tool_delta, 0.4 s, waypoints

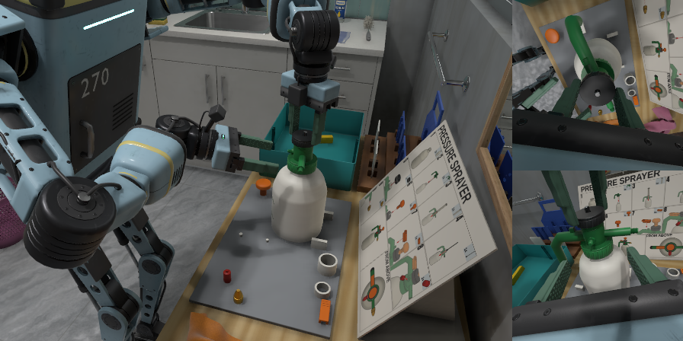R 34 435 720, 96 26 9, 10 0 -100, 86. L 107 384 728, -1 100 1, 68 1 -73, 51. Base. Camera 651, 1 55 84, 100 -1 0

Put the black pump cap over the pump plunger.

R500500500 L500500503500500500487 B500500500
